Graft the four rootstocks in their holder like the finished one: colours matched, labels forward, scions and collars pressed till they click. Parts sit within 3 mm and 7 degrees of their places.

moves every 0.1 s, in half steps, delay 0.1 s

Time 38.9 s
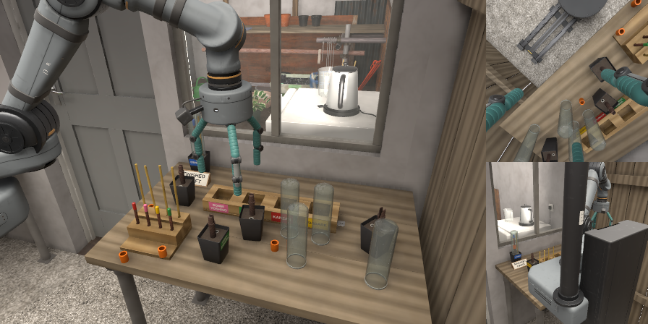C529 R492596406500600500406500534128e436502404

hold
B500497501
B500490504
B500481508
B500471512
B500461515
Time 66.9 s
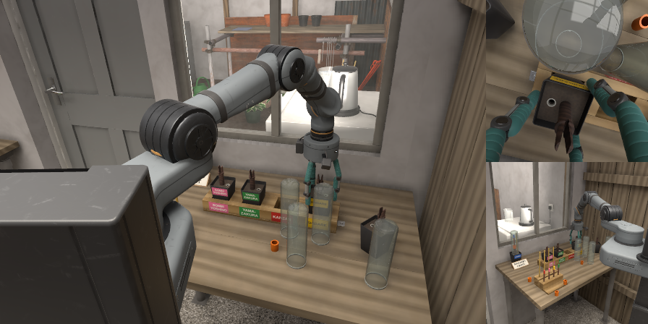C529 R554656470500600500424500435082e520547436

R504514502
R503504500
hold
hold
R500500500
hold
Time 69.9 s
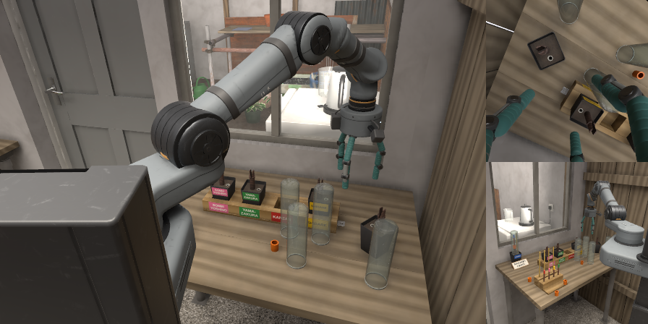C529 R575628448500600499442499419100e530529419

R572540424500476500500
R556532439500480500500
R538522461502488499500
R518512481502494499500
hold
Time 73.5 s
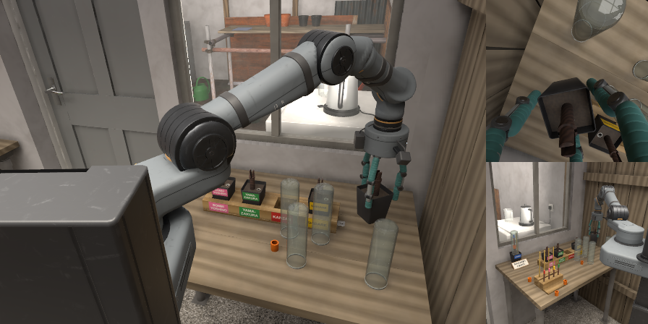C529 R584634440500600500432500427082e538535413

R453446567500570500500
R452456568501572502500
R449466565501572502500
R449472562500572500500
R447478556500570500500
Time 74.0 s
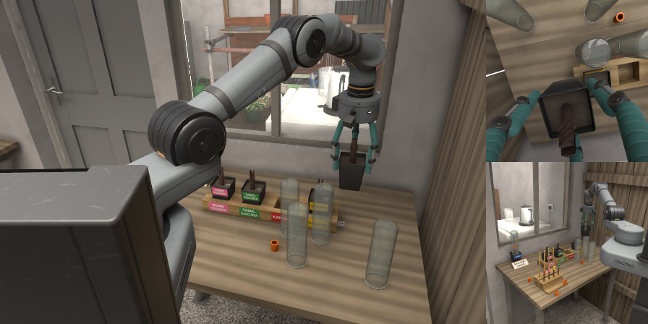C529 R572620458500600500401500486082e527531423

R443482554502572499500
R440486549502572499500
R436490545500572500500
R431496538501570502500
R427502534501570502500
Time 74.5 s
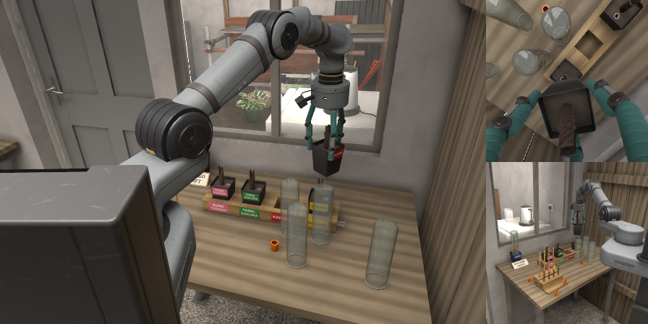C529 R556616472500600500414500551082e515529432

R426512525500570500500e438492525
R423526519500568500500
R426548512500560500500
R435564505500552500500
R454580500498538501500
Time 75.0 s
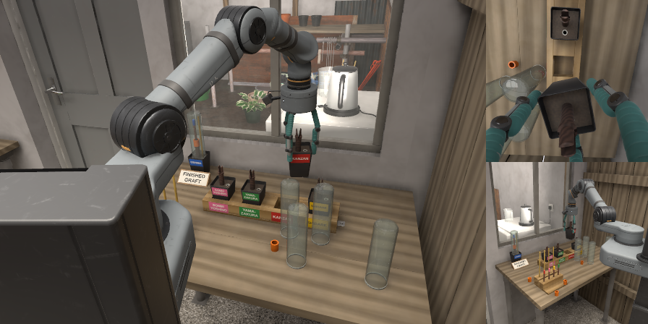C529 R536622479500600501460499592082e499527438

R469590499498524501500
R483578501500512500500
R490556500502506499500
R497526500
R500506497500500500500
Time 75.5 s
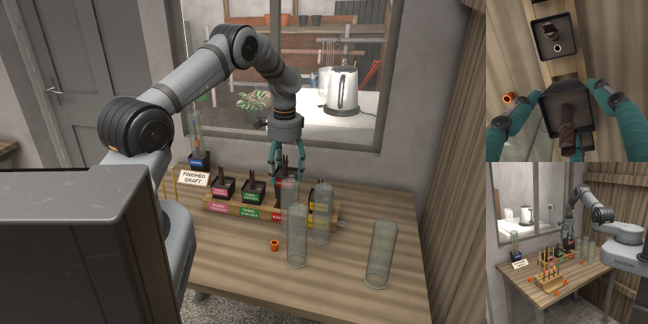C529 R528643479500600500481500598082e496536442

hold
hold
R500514503
R500530503
R501542502
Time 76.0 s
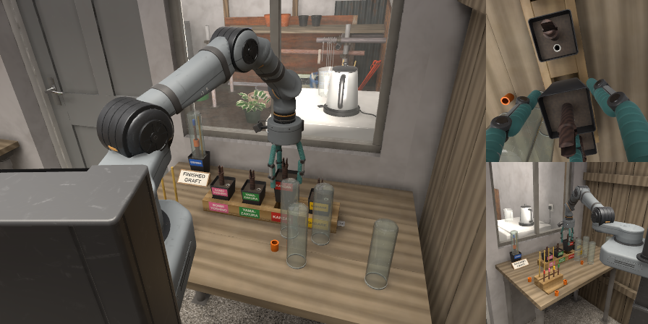C529 R528645479500600500481500598082e496538443

R503546500
R500544500
R500534500
R501524502
R504514502
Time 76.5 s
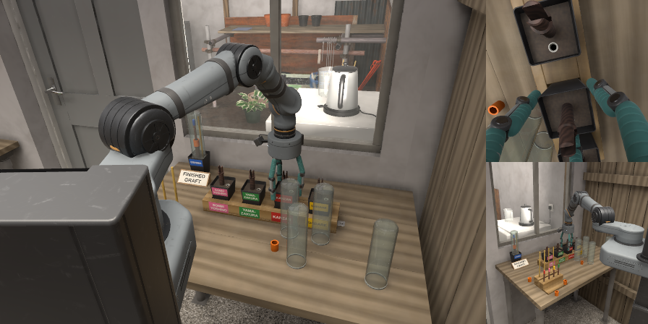C529 R528657479500600500481500598082e498546445

R504506502
hold
hold
R501500502500500500500
hold
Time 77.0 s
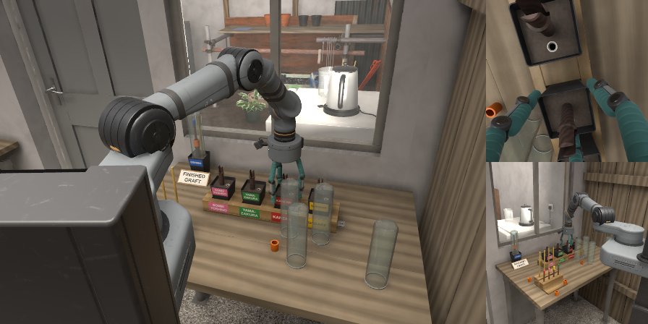C529 R528659479500600500481500598082e498548445

hold
hold
R500498500
hold
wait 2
R500500500500500500512
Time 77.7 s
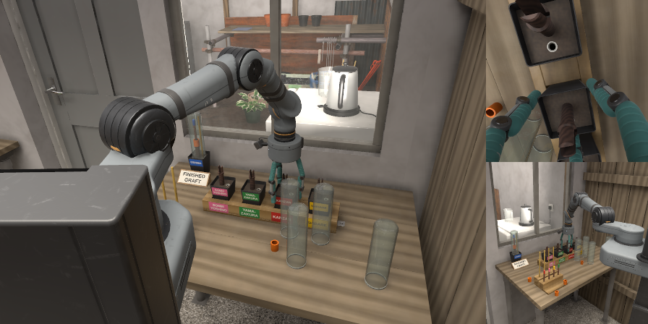C529 R528659479500600500481500598082e498548445

hold
hold
hold
R500494500
R501472502
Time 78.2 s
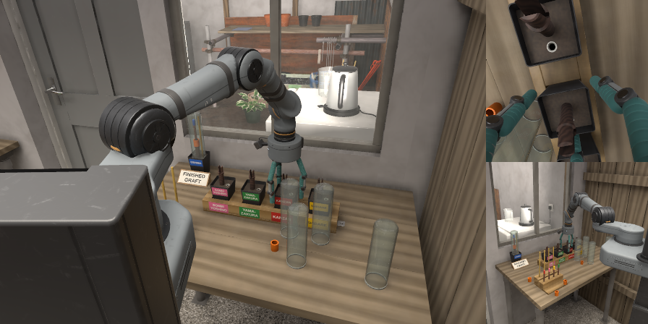C529 R528659479500600500481500598094e498548445

R503444500502502499500
R502410499
R496390498500498500500
R484392495498488501500
R464408490498474501460
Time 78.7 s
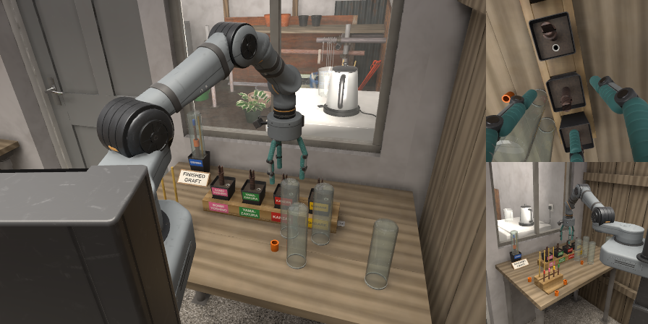C529 R528638479501600501480499598094e496535442

R437428481497456500460
R414442471497440500460
R400458466498430501460
R399472467497428502460
R399478467496426501460
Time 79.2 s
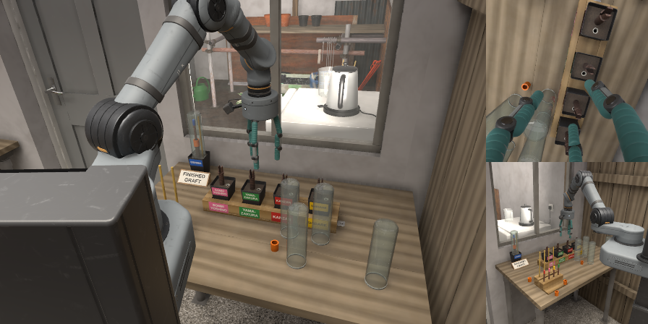C529 R508622473501600501436499577070e481514435

R399478467497426500460
R399478467498426501500
R397476466498426501500
R400478466497428502500
R401478468497428502500
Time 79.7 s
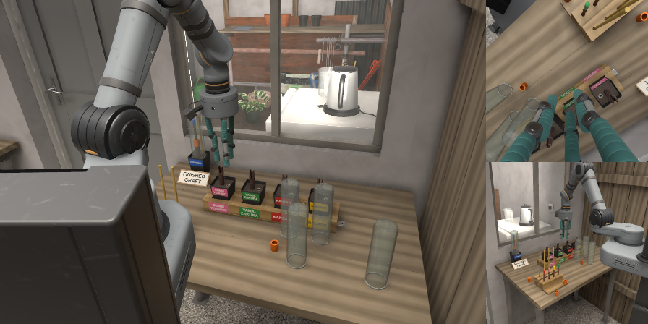C529 R481615464501600501402501518026e462502427

R400478469498428501500
R399478467498426501500
R399480467498428501500
R404488468498430501500
R414506471498438501500
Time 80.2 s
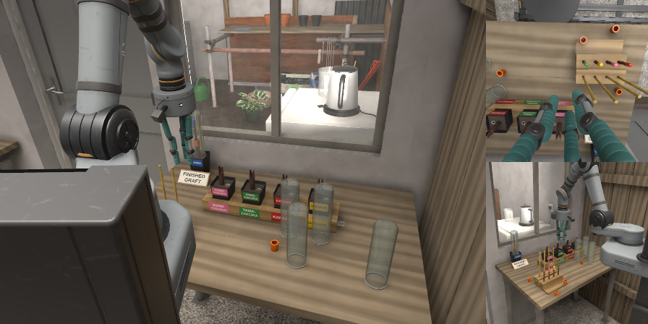C529 R454609456500600501412501452026e445494416

R429528477498448501500
R453556486498466501500
R475582494498482501500
R490602497498494501500
R497606500e504564583
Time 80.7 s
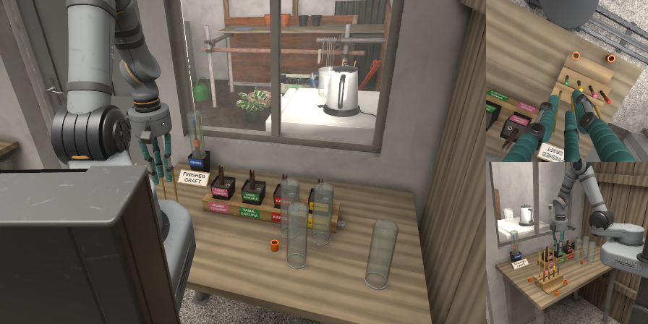C529 R440623451500600500434500425026e437496421

R500588500e503560563
R500558500e505544542
R503526500
R503508500
hold
